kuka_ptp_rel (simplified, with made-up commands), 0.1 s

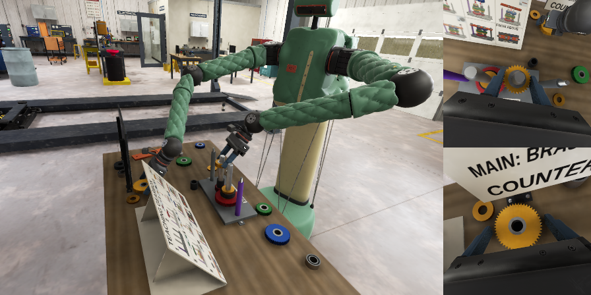R joints 78 22 -111 64 -134 53 90, 1045 -188 774, 57 -23 -79, -38 -93 0, 110. L joints 89 38 -113 108 -136 45 66, 826 68 920, 54 -29 -79, -46 -89 1, 52. Torso joints 755. Base. Camera 1469 635 1395, -67 -60 -43, -69 72 6

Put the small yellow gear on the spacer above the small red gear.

R: PTP_REL {A1 -0.11, A2 -0.07, A3 -0.02, A4 -0.14, A5 -0.06, A6 -0.09, A7 0.03}
L: PTP_REL {A1 -1.58, A2 -0.33, A3 0.04, A4 -1.05, A5 -1.53, A6 -0.59, A7 0.41}
L: GRIP(38.8)
SET_torso({t1 1.7})
